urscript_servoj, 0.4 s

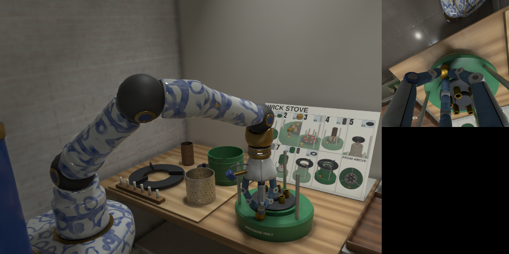R joints -77 -50 -115 95 -49 68 -47, 302 -421 94, 0 0 -100, 92 38 0, 14, tips 0 -17 146, 12 7 145, -11 7 145. Torso joints 533. Base. Camera -467 -661 559, 84 48 -27, 48 -88 -7
servoj([-1.3520, -0.8802, -2.0022, 1.6650, -0.8542, 1.1833, -0.8211])
rq_move(230)
set_thumb([0.000, -0.017, 0.146])
set_index([0.012, 0.007, 0.145])
set_middle([-0.011, 0.007, 0.145])
set_torso([0.533])
set_base([0.000, 0.000, 0.0000])

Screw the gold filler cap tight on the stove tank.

servoj([-1.4429, -0.7760, -2.1888, 1.6719, -0.7038, 1.0794, 0.0535])
rq_move(200)
set_index([0.016, 0.010, 0.148])
set_middle([-0.028, 0.015, 0.152])
set_torso([0.532])
set_base([0.000, 0.000, 0.0001])
